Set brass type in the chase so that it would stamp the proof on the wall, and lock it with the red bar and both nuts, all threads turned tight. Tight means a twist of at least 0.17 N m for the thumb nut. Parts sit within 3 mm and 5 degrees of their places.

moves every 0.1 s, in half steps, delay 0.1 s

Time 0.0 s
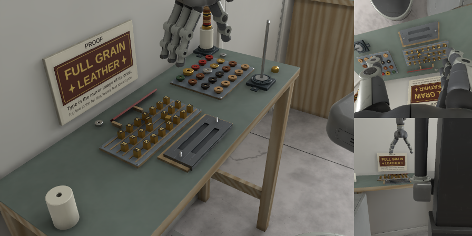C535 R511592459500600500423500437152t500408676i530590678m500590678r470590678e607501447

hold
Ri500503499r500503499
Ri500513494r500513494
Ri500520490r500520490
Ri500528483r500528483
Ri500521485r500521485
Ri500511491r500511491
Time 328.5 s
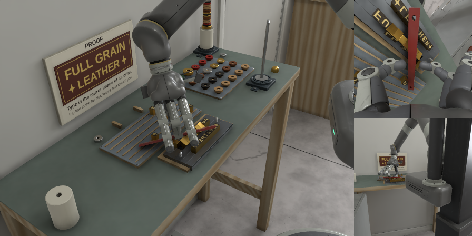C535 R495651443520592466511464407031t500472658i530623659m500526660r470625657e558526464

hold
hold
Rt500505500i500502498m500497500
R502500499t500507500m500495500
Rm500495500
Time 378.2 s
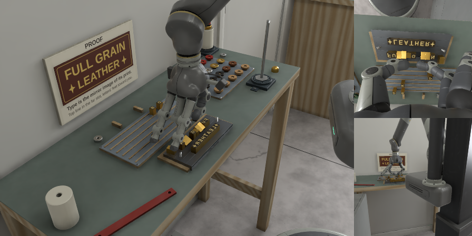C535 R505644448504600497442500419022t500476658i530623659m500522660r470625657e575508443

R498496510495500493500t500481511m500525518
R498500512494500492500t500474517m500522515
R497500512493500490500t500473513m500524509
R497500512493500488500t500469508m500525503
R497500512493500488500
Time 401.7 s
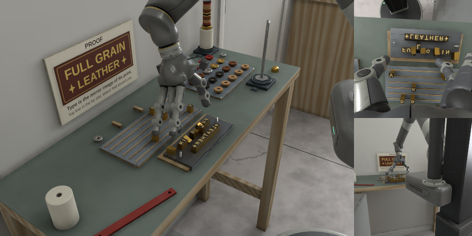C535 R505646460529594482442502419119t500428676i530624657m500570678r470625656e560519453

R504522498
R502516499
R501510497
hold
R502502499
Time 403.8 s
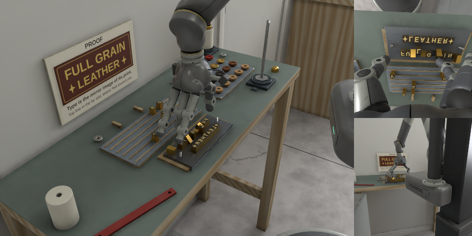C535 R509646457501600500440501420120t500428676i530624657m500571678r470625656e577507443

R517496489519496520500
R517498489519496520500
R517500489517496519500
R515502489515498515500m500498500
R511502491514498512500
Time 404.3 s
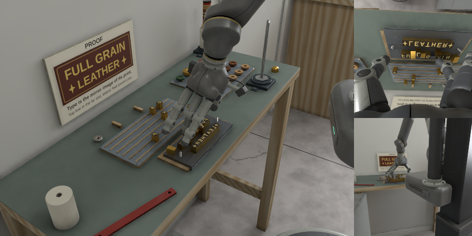C535 R512645455481597514441500420121t500428676i530624657m500572678r470625656e588502435

R508502492510498509500
R505502496509498505500
R506504498505498502500
R506504498m500498501
hold
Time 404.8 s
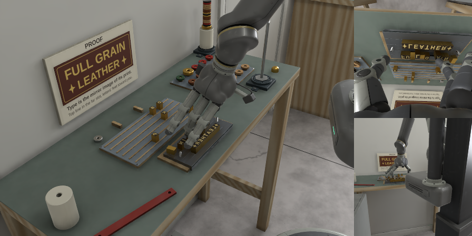C535 R514645454475595518441500419120t500428676i530624657m500571678r470625656e591501433

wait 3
R501502502
hold
R498500501
hold
R499500503m500497500
hold
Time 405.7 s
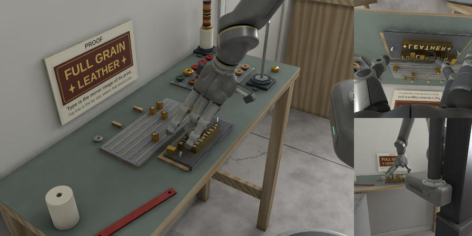C535 R514644454475595519442501419120t500428676i530624657m500571678r470625656e591501433

R501498502
hold
R500498500m500501500
R498498501
R498494501m500502500
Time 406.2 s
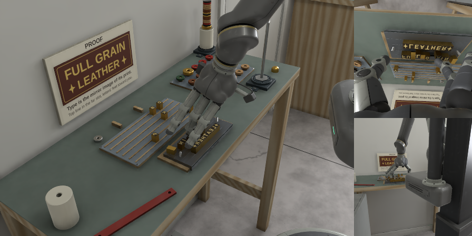C535 R514644454476595519442501419118t500427676i530624657m500569678r470625656e592501433

R500492500
hold
hold
hold
R497500497499500498500t500509500m500492500
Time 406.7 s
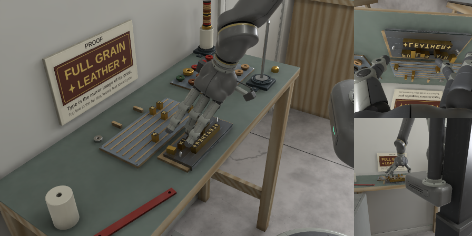C535 R514643454476595519442501419120t500427676i530624657m500570678r470625656e592500433

R495498493497500497500t500512500m500489500
R491496489495500493500t500511500m500489500
R487494484494500492500t500507500m500488500
R483496481492498491500t500504500m500488500
R482498479491498489500t500505500m500488499
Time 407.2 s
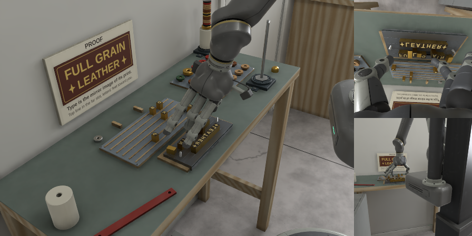C535 R511642451481597516442502419094t500439676i530624657m500556678r470625656e590501434

R482498477491498489500t500507500m500488493
R481498476491498489500t500509500m500488487
R482500477491498489500t500509500m500488484
R482500479491498489500t500510495m500489489
R486502482492498491500t500511489m500490494
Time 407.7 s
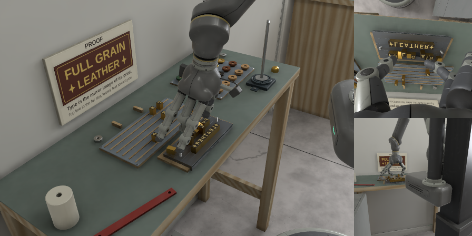C535 R507642445492599507444501417063t500448676i530624657m500535663r470625656e582504435

R486502482492500492500t500512484m500491498
R489502485492500492500t500512486m500488500
R491502489495498493500t500509491m500495500
R492504492496498495500t500507496m500495500
R495504493t500505499m500496499
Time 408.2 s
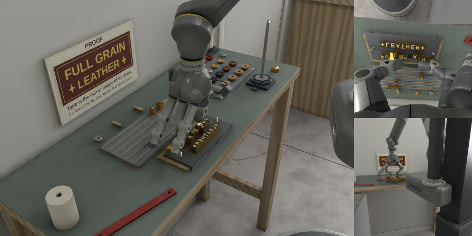C535 R504642440499600501445500417032t500467658i530624657m500522660r470625656e577506437

R496504495t500505501m500496500
R498504496499500498500t500505501m500498500
R500506500t500507501
R501510502
R501512502t500505500
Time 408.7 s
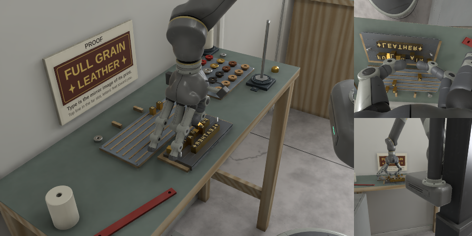C535 R503644439500600500445500417021t500474658i530624657m500518660r470625656e575507437

R500514500t500500499m500499500
R500512500t500502498i500499501m500494497r500497503
R500510500t500503500i500500499m500499500r500500501
R500506500t500503499i500499501m500496498r500498502
R500504500t500502501i500501499m500503502r500500499
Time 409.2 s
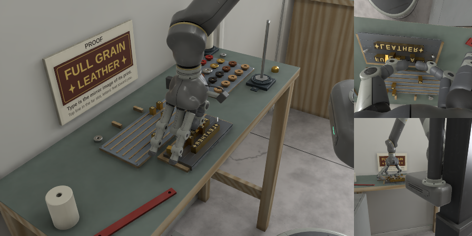C535 R503647439500600500445500417014t500478657i530623658m500515659r470624657e573508437

Rm500503501
Rr500503498
Ri500502498r500503497
Rr500504496
Rr500502498
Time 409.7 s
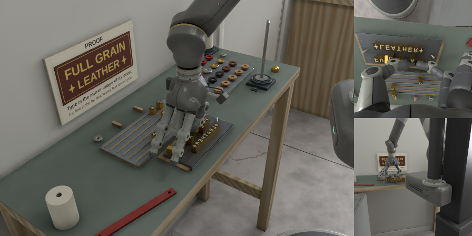C535 R503647439500600500445500417015t500480658i530623659m500518660r470623658e573508437

R500504500500496500500r500501499
R500510500499494498500
R500512500499496498500
R498510501
hold
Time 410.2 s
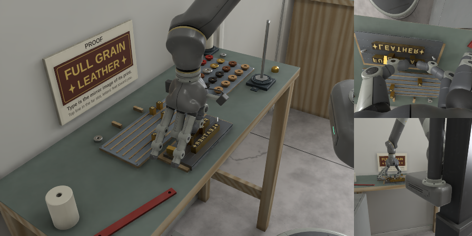C535 R503649439501600500447500415015t500480658i530623659m500518660r470625657e571509438

R500502500
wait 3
Rt500505500i500502498m500495500
hold
Rt500500499m500499500
Rt500502498i500501499m500497498r500498502
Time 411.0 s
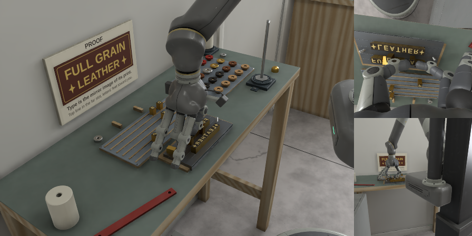C535 R503650439501600500447500415008t500483658i530622659m500514660r470625657e571510438

Rt500504498i500497503m500495497r500493506
Ri500493506r500493506
Ri500491507r500492506
Ri500491507r500492506
Ri500493505r500492506
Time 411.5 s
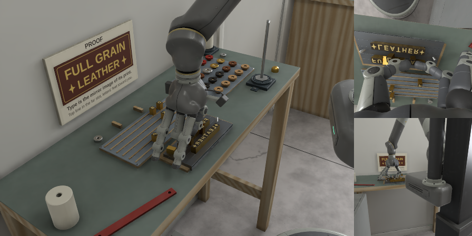C535 R503650440501600500447500415007t500483658i530614666m500514659r470616664e571510438

Rr500492505
R496498502498504496500i500497502r500492505
R492498506493510490500i500497502r500492505
R488500507490512487500m500495498r500492505
R489500509489506485500r500492504
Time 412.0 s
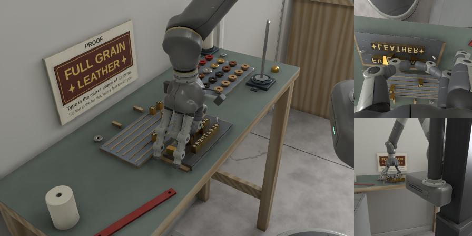C535 R502650440506600497444501417007t500484658i530608670m500514659r470604672e568512440

R493500505491502489500
R496502502t500504498r500496502
R498502501499500498500r500496501
hold
hold
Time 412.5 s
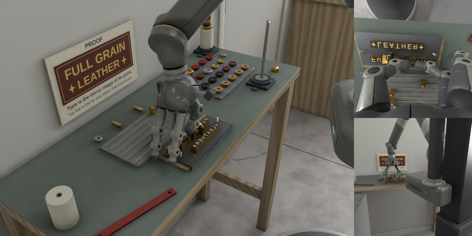C535 R501650441513599492442501419007t500484658i530607671m500514660r470595676e564514442

R501502502499500503500
R501502502498502505500
R499500503500502504500
R497500503
R498502501502500504500
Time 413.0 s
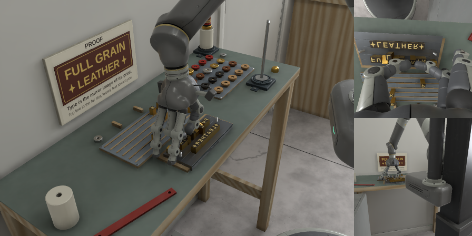C535 R501650441510599491441499419007t500484658i530607671m500514660r470594676e565514442

R502502499503500507500
R503500497507500510500
R503500497508500509500
R503500497508500509500
R504500498506500508500
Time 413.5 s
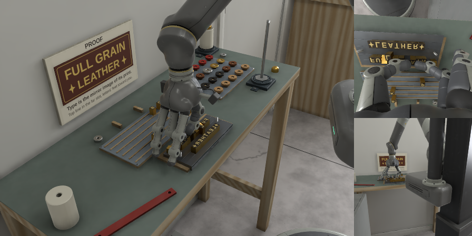C535 R501651441503600496441498419007t500484658i530607671m500514660r470594676e569511439

hold
hold
hold
Rt500502499m500497499
Rt500499500m500499500
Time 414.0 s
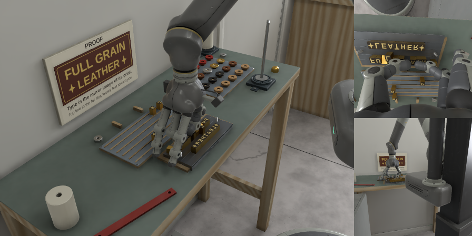C535 R501651441500600498441498419007t500484658i530607671m500514660r470594676e570510439

Rt500498500m500502500
Rt500497500m500503500
Rt500497500i500506496m500504500r500510495
Ri500510493m500503500r500516492
Rr500521488
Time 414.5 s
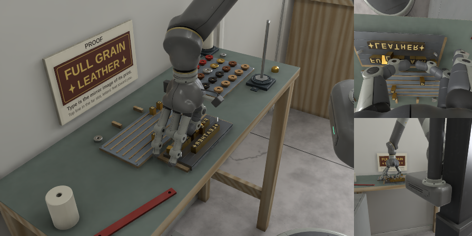C535 R501651441500600498441498419012t500481658i530610669m500517660r470599674e570510439

Rt500499500i500506495r500515490
Ri500506495r500512491
Rr500509494
Ri500506495r500507495
R500498500i500505496r500504497
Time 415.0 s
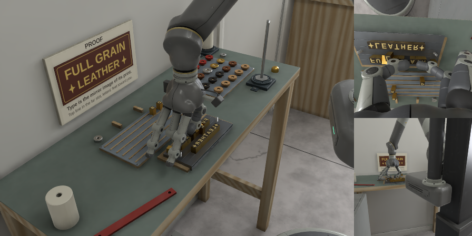C535 R501651441500600498441498419014t500480658i530617664m500518660r470622659e570510439

R500494500i500505496
R500490500i500505496
R500486500i500505496r500501499
R500482500
R496484500498500496500
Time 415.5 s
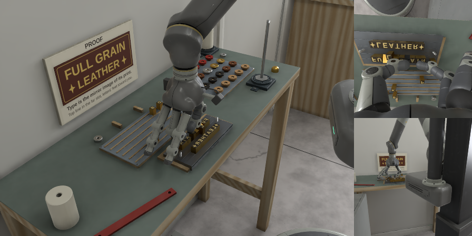C535 R501648441500600498441498419015t500480658i530623658m500518660r470624657e572509439

R488490497494498492500i500502498
R479494492489496485500
R471498488484496478500
R465500489480496474500
R462502488478496473500
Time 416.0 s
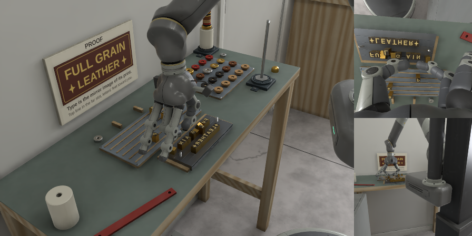C535 R496646439513598489443498418015t500480658i530623659m500518660r470625657e561517443

R464504487478496473500
R466506486478496474500
R469508489482496477500
R475508493485498480500
R483508492489498485500
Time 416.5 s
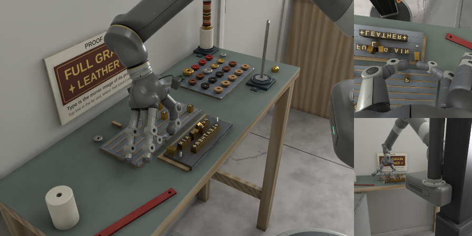C535 R487647435537589472446496416015t500480658i530623659m500518660r470625657e544534449

R492510492494498492500
R500510494496500495500
R501506497
R502504499500500500500
R502504499
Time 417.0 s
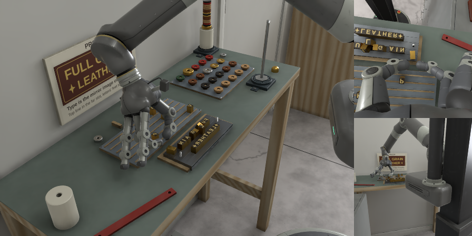C535 R486649434543585468446495416015t500480658i530623659m500518660r470625657e541539450

hold
hold
hold
R505506496500494500500
R509512490498490501500
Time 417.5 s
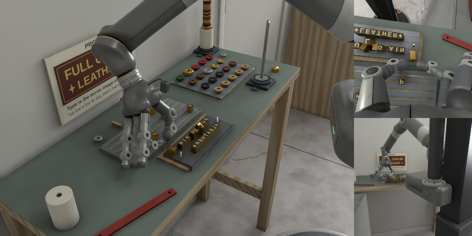C535 R487650433543585469448496415015t500480658i530623659m500518660r470625657e541539450

R507512491
R505510496500498500500
R504506498
R504504498
hold
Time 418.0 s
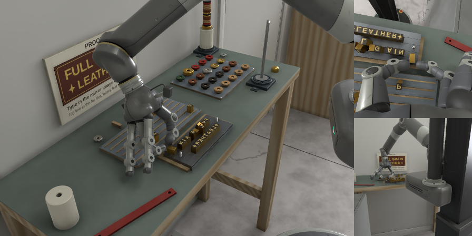C535 R488652432544585470451495413015t500480658i530623659m500518660r470625657e540540449

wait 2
Rt500501500i500502498m500499500
Rt500502499i500500499m500496498r500497503
Rt500503500i500502498m500497500r500500501
Rt500501500m500499500
Rt500502499i500502499m500497499r500498502
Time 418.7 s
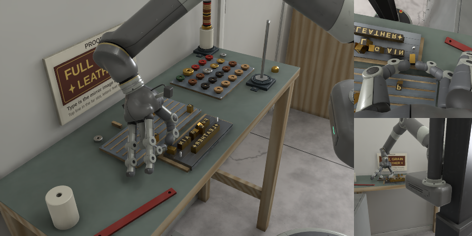C535 R488652432544585470451495413010t500482657i530621661m500515660r470624658e540540449

Rt500499500i500504496m500500501r500501499
Rt500501499i500502498m500497499r500500499
Rt500502501i500503497m500499501r500502498
Rt500501500i500501499m500498499r500502498
Rt500503499i500495504m500496498r500500499
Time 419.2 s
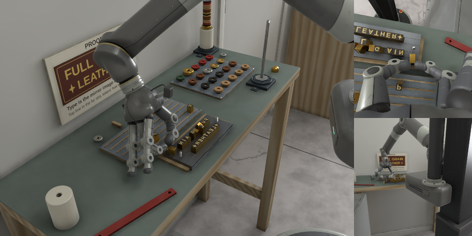C535 R488652432544585470451495413007t500483658i530624657m500513660r470621660e540539449

Ri500493506m500495497r500495504
Ri500492506r500492506
Ri500492506r500494505
Rt500503499i500492506r500496503
R500498500502500504500i500492505
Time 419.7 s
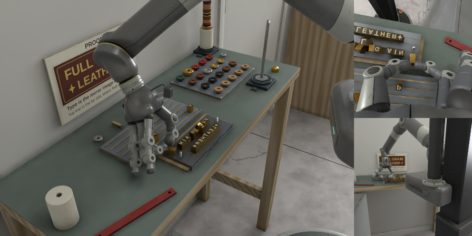C535 R488652432544585470451495413007t500483658i530613666m500513659r470610669e540539449

R502496499505500507500i500492505r500498501
R504492498511500515500i500492505m500494498
R506490498518504527500i500492505e547436467
R508486494523506534500t500504498i500492504r500497502
R510486493526508537500i500493503r500495503
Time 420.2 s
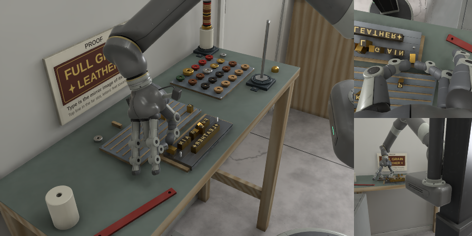C535 R489651431527594480449497414007t500483658i530601674m500513660r470608670e550527443

R509488496527510534500
R509490496523510529500i500496502r500498501
R505494496518510523500r500498501
R503496497513506516500
R502498499508502509500
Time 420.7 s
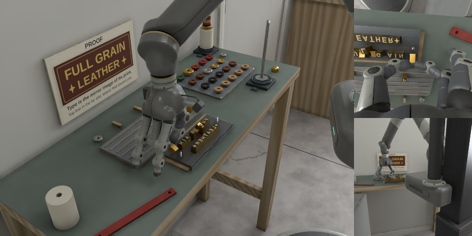C535 R490649431502600498442500418007t500483658i530594676m500513660r470603673e563514434

Ri500501500r500498501
hold
hold
R500500500508502509500
R499500498515502520500
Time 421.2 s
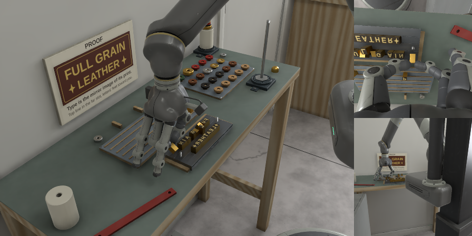C535 R490649431497600502441500419007t500483658i530596676m500513660r470601674e565513432

R502498495521500528500
R501498497524500531500
R500500496521500530500
R500500496521500528500e526490448
R501500497519498524500
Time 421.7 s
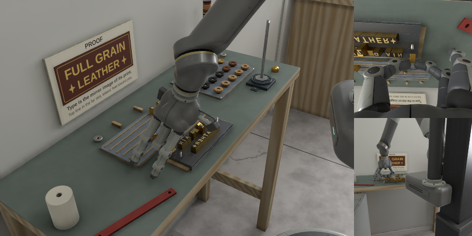C535 R490649431472594521441500419007t500483658i530596676m500513660r470601674e574509419

R501500497516498522500e517500443
R503500497514500518500
R501502497514500518500e514510431
R501502497514500518500
R503502497513500514500e516522419
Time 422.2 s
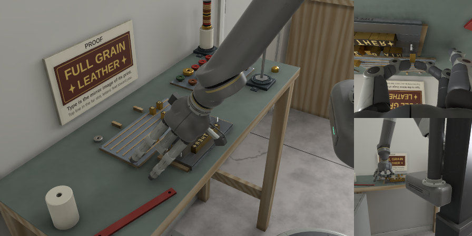C535 R490649430456584532441500419007t500483658i530596676m500513660r470601674e578511402

R501502497511500515500i500501499m500495497e516526419
R503502501511500515500
R504502498510500513500
R505504496510502513500e514528442
R501504497507502510500e508520462
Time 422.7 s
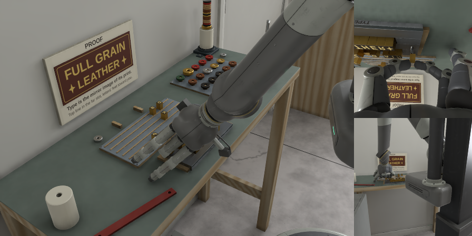C535 R490649430446574539442500419007t500483658i530596675m500513660r470601674e583518383

R503504497505500507500i500499501r500499500
R504504498
R504502498502500504500i500498501r500498501
R504502498502500504500r500496501
R504502498
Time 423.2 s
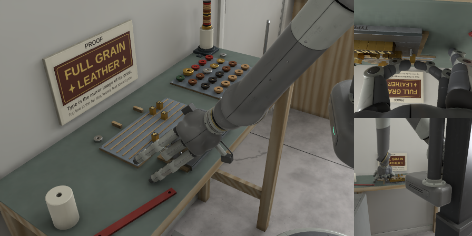C535 R491650429442571541442499419007t500483658i530595677m500513660r470598675e583519382

hold
Rr500498501
hold
hold
Rt500503499m500497499
Rt500501500m500499500r500501499
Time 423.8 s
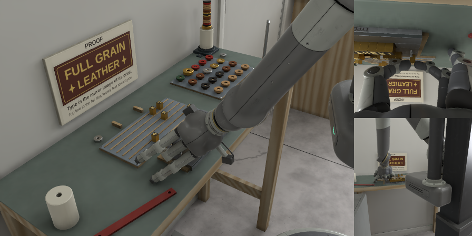C535 R491650429442571541442500419007t500483658i530594677m500513660r470594676e583519382

Rt500499500m500501500
Rt500497500m500503500
Rt500496500m500504500
Ri500513494m500504500r500511495
Ri500519489r500519490
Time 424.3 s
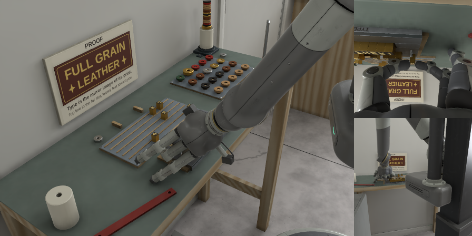C535 R491650429442571541442499419013t500480658i530597675m500517660r470597675e583519382

Ri500518489r500517490
Ri500514490r500516489
Ri500513490r500512491
Rr500509493
R500498500499500498500i500506495r500505496
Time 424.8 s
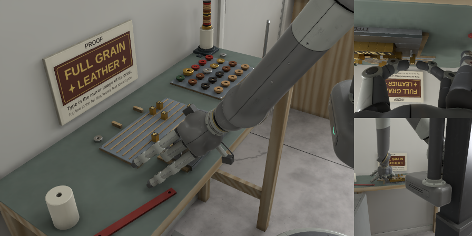C535 R491650429442571541442499419015t500479658i530622660m500518660r470622659e583519382

R500496500498500494500
R501494502494500492500
R501496502491500489500i500501499e504490514
R498496501491500489500
R496498502491500489500
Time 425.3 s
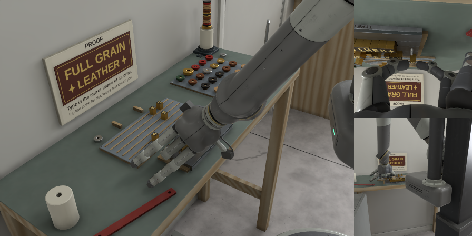C535 R491649429448577537442500419015t500479658i530624657m500518660r470624657e584517384

R499498503490500487500
R497496503490500487500r500500499
R499496503490500487500
R498496501490500487500r500501499
R499496503492500486500e487488562
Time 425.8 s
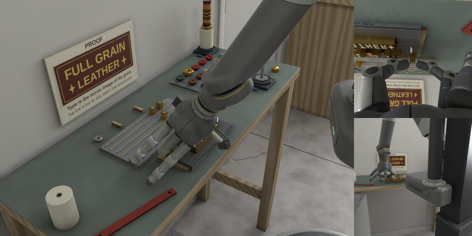C535 R491649429458586530441500419015t500479658i530625657m500518660r470624657e578509406

R498496505489500485500
R497498503486498482500e486494558
R497498503485498480500
R498498501485500480500
R496498502485500480500e482504545
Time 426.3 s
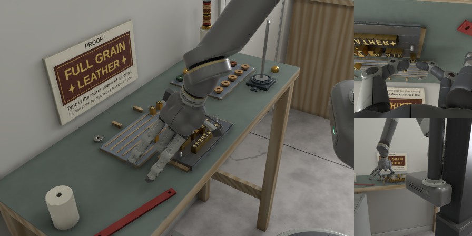C535 R491648430473594520441500419015t500479658i530625657m500518660r470625657e574508421

R497500503481500476500
R495500504478500468500e462518549
R495500504476500469500
R496502502481498476500
R499500503487498486500
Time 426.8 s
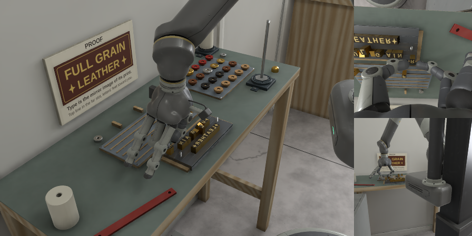C535 R490648430497600502442500419015t500479658i530625657m500518660r470625657e566513432

R500500500495500493500
hold
hold
hold
R498504505499502498500
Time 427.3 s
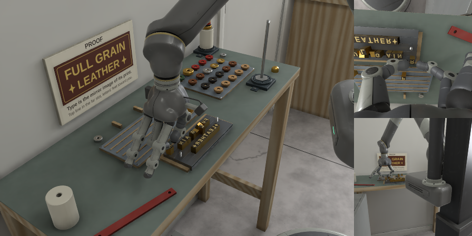C535 R490648430500600500442500419015t500479658i530625657m500518660r470625657e564513434

R496508506
R497510503497502499500
R500508500
R500506500
R500504500
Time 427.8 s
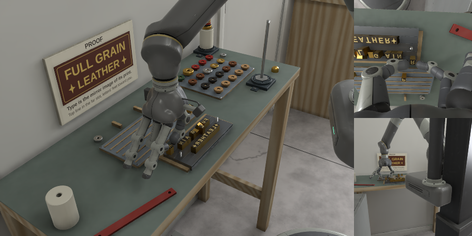C535 R490650430501600499441499420015t500479658i530625657m500518660r470625657e563515434

hold
hold
Rt500505500m500496500
Rm500495500
Rt500501500m500499500
Rt500502498i500498502m500497498r500497502
